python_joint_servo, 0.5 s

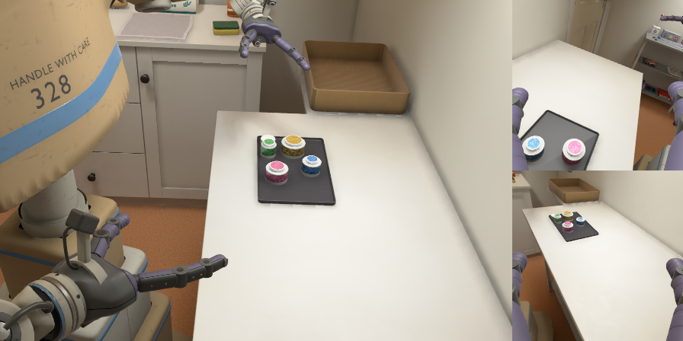R joints 6 55 16 116 -69 32 139, 353 -244 1101, 29 93 -24, 96 -28 8, 126, tips 0 -74 146, 0 74 147. L joints -26 59 39 109 -57 41 154, 349 351 1084, 51 -84 -18, -79 -54 30, 126, tips 0 75 146, 0 -74 147. Torso joints 540. Base. Camera 555 -658 1544, -18 79 -59, 96 26 5
right.servo_j([0.110, 0.966, 0.287, 2.033, -1.198, 0.553, 2.426])
right.gripper.move(0.126)
right.move_thumb(0.000, -0.074, 0.146)
right.move_index(0.000, 0.074, 0.147)
left.servo_j([-0.453, 1.030, 0.687, 1.903, -0.990, 0.720, 2.691])
left.gripper.move(0.126)
left.move_thumb(0.000, 0.075, 0.146)
left.move_index(0.000, -0.074, 0.147)
torso.move(0.540)
base.move(0.000, 0.000, 0.000)

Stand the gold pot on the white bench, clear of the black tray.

right.servo_j([-0.004, 0.767, 0.212, 2.133, -1.089, 0.320, 2.347])
right.gripper.move(0.098)
right.move_thumb(0.000, -0.058, 0.146)
right.move_index(0.000, 0.054, 0.147)
left.servo_j([-0.525, 0.881, 0.728, 2.050, -0.922, 0.400, 2.646])
left.gripper.move(0.097)
left.move_thumb(0.000, 0.058, 0.146)
left.move_index(0.000, -0.053, 0.147)
